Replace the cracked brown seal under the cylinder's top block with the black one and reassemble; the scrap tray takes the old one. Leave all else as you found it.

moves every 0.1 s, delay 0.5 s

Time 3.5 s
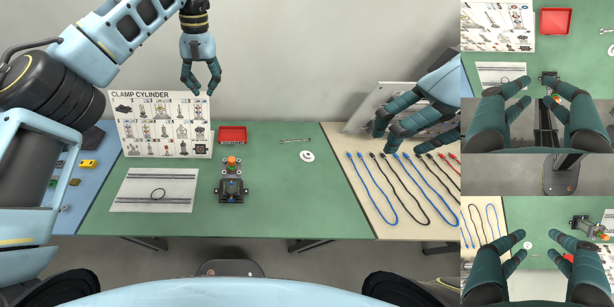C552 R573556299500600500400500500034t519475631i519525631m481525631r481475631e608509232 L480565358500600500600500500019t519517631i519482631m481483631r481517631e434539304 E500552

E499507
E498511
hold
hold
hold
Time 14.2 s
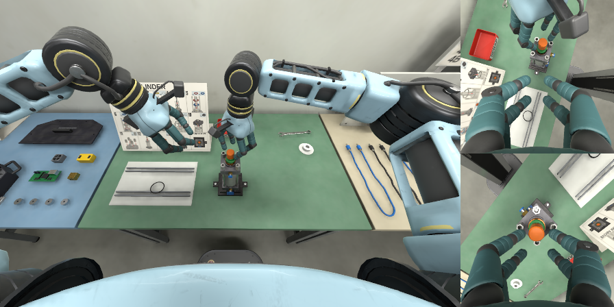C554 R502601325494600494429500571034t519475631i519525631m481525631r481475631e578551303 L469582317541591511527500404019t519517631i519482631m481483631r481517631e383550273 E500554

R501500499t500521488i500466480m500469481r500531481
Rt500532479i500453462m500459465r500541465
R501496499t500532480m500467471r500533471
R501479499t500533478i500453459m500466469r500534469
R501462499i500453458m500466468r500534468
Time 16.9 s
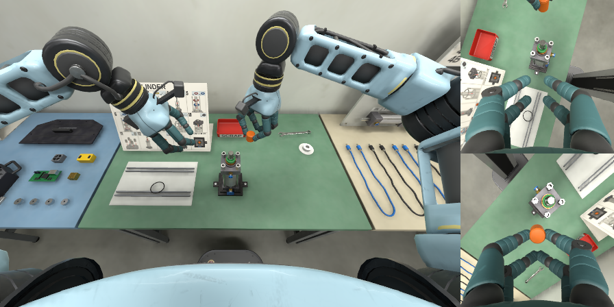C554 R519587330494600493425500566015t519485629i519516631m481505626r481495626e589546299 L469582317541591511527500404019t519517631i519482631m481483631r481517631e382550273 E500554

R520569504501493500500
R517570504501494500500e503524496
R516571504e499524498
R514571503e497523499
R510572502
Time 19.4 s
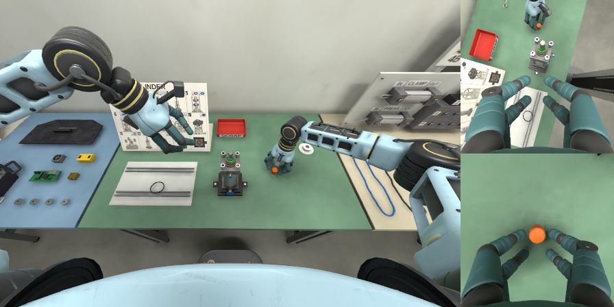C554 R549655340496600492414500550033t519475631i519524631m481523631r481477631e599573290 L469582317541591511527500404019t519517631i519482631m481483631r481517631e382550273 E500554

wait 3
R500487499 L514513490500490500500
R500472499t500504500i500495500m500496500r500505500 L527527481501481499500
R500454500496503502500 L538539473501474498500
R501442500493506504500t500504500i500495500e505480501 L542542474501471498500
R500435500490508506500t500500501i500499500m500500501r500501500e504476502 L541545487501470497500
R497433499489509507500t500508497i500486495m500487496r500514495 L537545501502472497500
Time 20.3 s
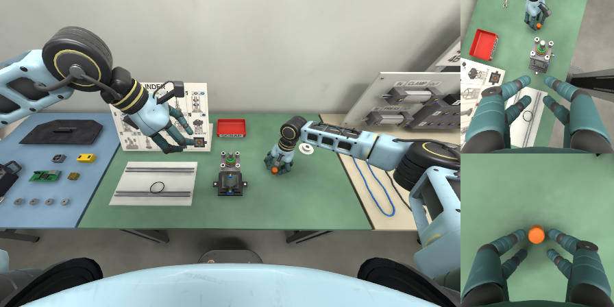C554 R549654340496600492414500550033t519475631i519524631m481524631r481476631e599573290 L469582317541591511527500404019t519517631i519482631m481483631r481517631e382550273 E500554

R488434496488509508500t500503500i500498500m500498500r500502500 L526534506502480498500
R478437492488509508500t500510497i500485495m500486495r500514495
R466442487488509509500t500497501i500503501m500502501r500497501
R458447484489509509500t500497501i500505502m500504502r500495502
R452450483489509509500
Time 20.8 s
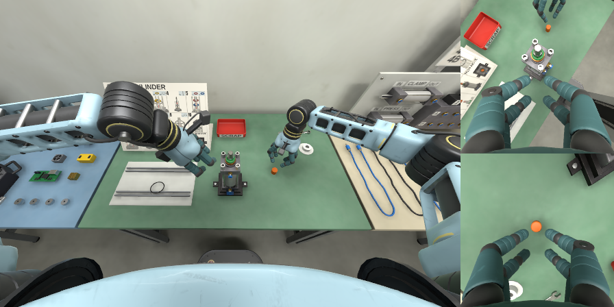C554 R549637341492599487416500555024t519479631i519520631m481520631r481480631e602567290 L483596310535590525557500418019t519518631i519482631m481482631r481517631e388552282 E500554

R450455484490508509500t500499501e483489513
R445465492492506507500
R441478499m500501500
R442500495i500501500
R449518488
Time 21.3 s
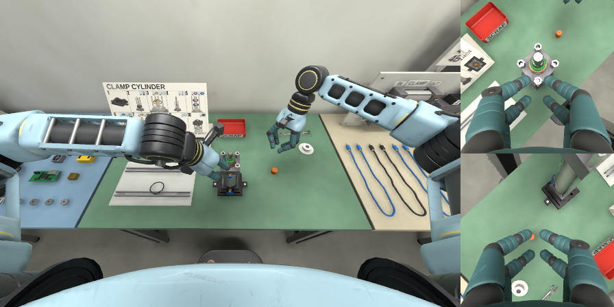C554 R541614338479595476423500564010t519485630i519511629m481512629r481488629e600560292 L489605312532589532571500429019t519518631i519482631m481482631r481517631e395555289 E500554

R466521486
hold
hold
hold
hold
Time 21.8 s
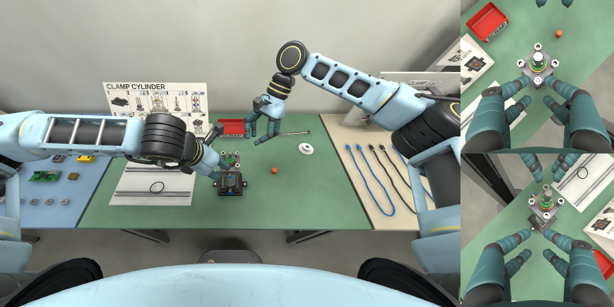C554 R516599334468589467429501571019t519482631i519517631m481517631r481482631e589557299 L489605312532589532571500429019t519518631i519482631m481482631r481517631e395555289 E500554

R500500499
hold
hold
hold
R502511496500515500500 L500505500500507500500
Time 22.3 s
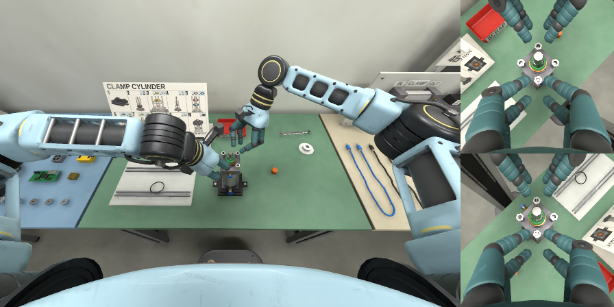C554 R508604331468589467429501571019t519482631i519518631m481518631r481482631e585560301 L489604312532589532571500429019t519518631i519482631m481482631r481517631e395555289 E500554

R503520494500527500500e525504487 L499511501500514500500
R503523494500526500500e522506488 L499516502500520500500
R503518495500516500500i500499500 L499517502500521500500t500499500i500501500m500501500r500499500
L499515502500516500500t500499500m500501500r500499500
R500505499 L499514500t500500501m500500501r500500501
Lt500501500m500499500r500501500
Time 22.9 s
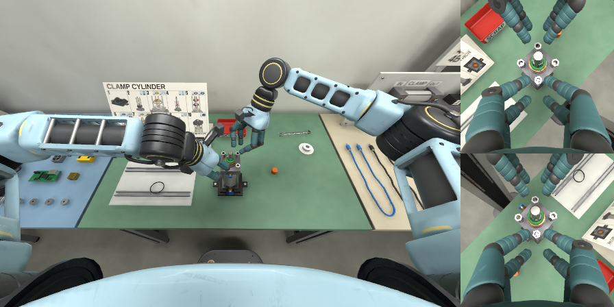C554 R508606330466589470435500576019t519482631i519518631m481518631r481482631e587560300 L489605312533589531568500427019t519518631i519482631m481482631r481517631e395555288 E500554

L500504499
hold
hold
hold
Lm500501500r500499500
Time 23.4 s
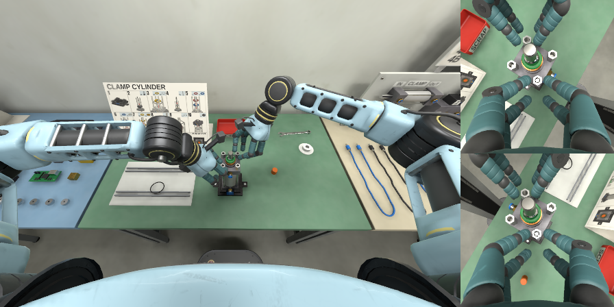C554 R509612329461589477451501587018t519482631i519517631m481518631r481482631e593562297 L489612313539589523550500413018t519517631i519483631m481483631r481517631e392559286 E500554

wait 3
Rt500505500i500495500m500495500r500505500 Lt500495500i500504500m500505500r500495500
hold
Rt500505500i500495500m500495500r500505500 Lt500495500i500505500m500505500r500495500
Rt500501500i500498500 Li500502500m500502500r500498500
Rt500513494i500481490m500482491r500518491 Lt500487494i500520490m500519490r500481490
Rt500524486i500465477m500467478r500533478 Lt500475485i500536475m500535475r500465475
R500499499500499500500t500528483i500461470m500465473r500535473 L500500499500498500500t500472481i500541468m500537470r500463470
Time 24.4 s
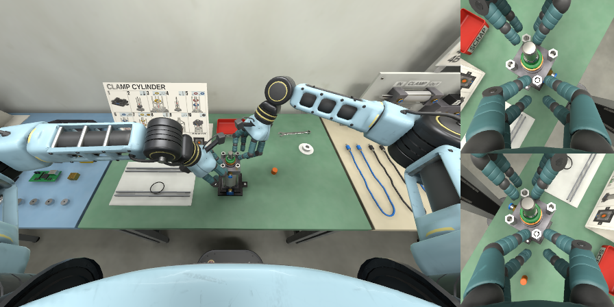C554 R509612329461589477451501587016t519483631i519516631m481517631r481483631e592562297 L489613313539589523550500413017t519517631i519484631m481484631r481516631e392559286 E500554

R500499500500493500500t500526484i500463472m500470477r500529477 L501499498500492500500t500474484i500538471m500531476r500469476
R499499502500486500500t500526484i500461471m500470477r500530477 L501499496500486500500t500474484i500540470m500532475r500468475
R498499503500481500500 L502499496500481499500t500473483i500541468m500533473r500467473
R498499503500479500500t500527484i500461470m500469476r500531476 L503499495501479499500
R497499503500478500500 L503499495501478500500
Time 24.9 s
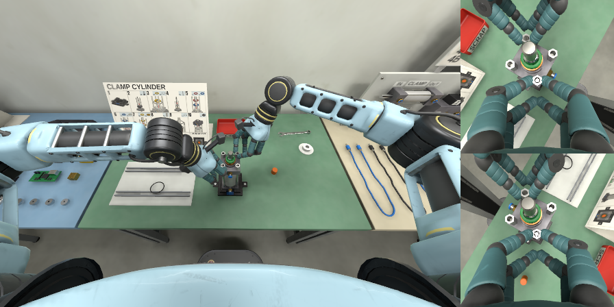C554 R509612329461589477451501587007t519488631i519511631m481506628r481494628e592562297 L489613313539589523550500413007t519512630i519488630m481494628r481506628e392559286 E500554

R497499502500477500500 L503499495500478500500
R497499503501476501500 L504499496500476500500
R496499502501475500500 L504499495500475500500
R496499502500475500500 L505499495500474500500
R495499502500474500500 L504499496500474500500
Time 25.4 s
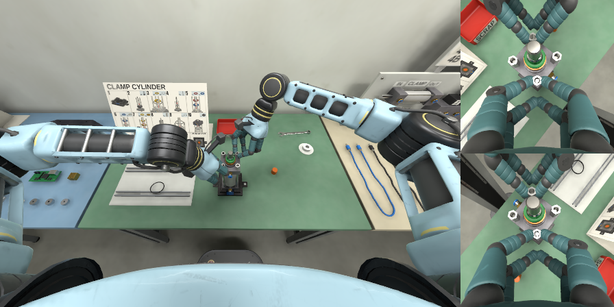C554 R508613330466589470435501576006t519489630i519511630m481505627r481495627e588563299 L489613312534589530565500424006t518511629i519489630m481495627r481505627e395560288 E500554

R495499501500474500500e470495508 L505499496500474499500
R495498501500475500500t500520490i500468480m500476484r500524484 L505499497500475500500t500479488i500533478m500527481r500473481
R497498500500482500500t500507497i500488495m500491496r500509496 L503499497500482500500t500492497i500513495m500510495r500490495
Rt500499500i500501500m500501500r500499500 Lt500501500i500499500m500499500r500501500
Rt500497500i500503500m500503500r500497500 L501499498t500503500i500497500m500497500r500503500
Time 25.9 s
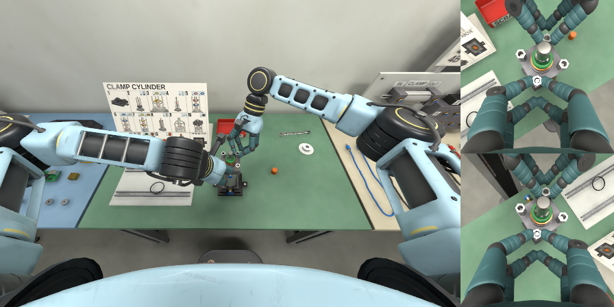C554 R507613331477589461413500550006t519489630i519511630m481505627r481495627e578563303 L491613311522589540587500450006t518511629i519489630m481495627r481505627e402561294 E500554

R500499499t500496500i500505500m500505500r500496500 Lt500504500i500495500m500496500r500504500
Rt500494500i500506499m500508501r500492501 Lm500497500r500503500
Ri500505500m500509502r500491502 Lm500495501r500505501
Rm500508502r500492502 Lt500502501i500498500m500493502r500507502
Rt500499501r500494502 Lt500503501i500498500m500493502r500507502
